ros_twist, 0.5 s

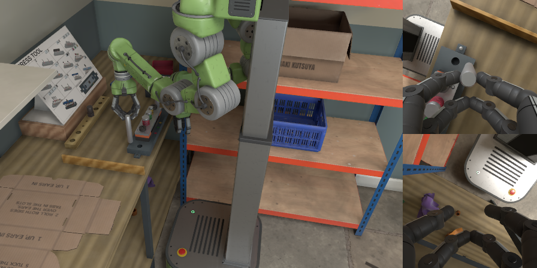R 210 -149 -20, 0 0 -100, -50 86 0, 36, tips 18 -26 147, 18 26 146, -18 5 146, -18 -6 146. L 380 41 164, -7 18 -98, 93 36 0, 15, tips 18 14 146, 18 -17 146, -18 -5 146, -18 5 145. Base. Camera -97 1131 985, 13 -78 -62, -98 -19 3

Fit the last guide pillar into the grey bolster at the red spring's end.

right_twist: {linear: {x: 0.000, y: 0.000, z: 0.000}, angular: {x: 0.00, y: 0.00, z: 0.00}}
right_gripper: {position: 0.037}
right_thumb: {thumb_x: 0.000, thumb_y: 0.000, thumb_z: 0.000}
right_index: {index_x: 0.000, index_y: 0.000, index_z: 0.000}
right_middle: {middle_x: 0.000, middle_y: 0.000, middle_z: 0.000}
right_ring: {ring_x: 0.000, ring_y: 0.000, ring_z: 0.000}
left_twist: {linear: {x: -0.059, y: -0.006, z: -0.016}, angular: {x: 0.00, y: 0.01, z: 0.10}}
left_gripper: {position: 0.000}
left_thumb: {thumb_x: 0.000, thumb_y: 0.000, thumb_z: 0.000}
left_index: {index_x: 0.000, index_y: 0.000, index_z: 0.000}
left_middle: {middle_x: 0.000, middle_y: 0.000, middle_z: 0.000}
left_ring: {ring_x: 0.000, ring_y: 0.000, ring_z: 0.000}
cmd_vel: {linear: {x: 0.000, y: 0.000}, angular: {z: 0.000}}
